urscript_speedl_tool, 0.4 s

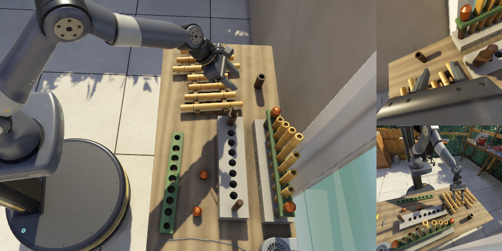R 172 780 562, 70 71 -12, -17 0 -99, 52. Base. Camera 903, 3 89 45, 100 -3 0

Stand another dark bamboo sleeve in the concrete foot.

speedl(in_tool([0.028, -0.136, 0.134, 0.17, 0.00, -0.15]), a=5)
rq_move(134)
set_base([0.000, 0.000, 0.000])
